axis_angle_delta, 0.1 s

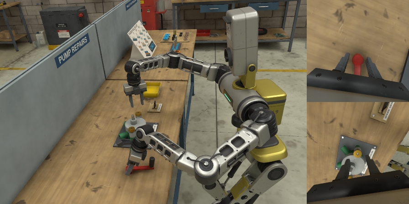R 528 -200 1005, 0 0 -100, -97 -23 0, 45. L 598 135 878, 43 -3 -90, -15 -99 -4, 50. Base. Camera 517 1006 1725, -5 -86 -51, -99 11 -8

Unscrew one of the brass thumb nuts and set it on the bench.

right position: 0.0 0.0 0.0
left position: -0.4 0.0 -0.3; rotation: -0.23 -0.97 -0.10 5.1
base: 0.0 0.0 0.0
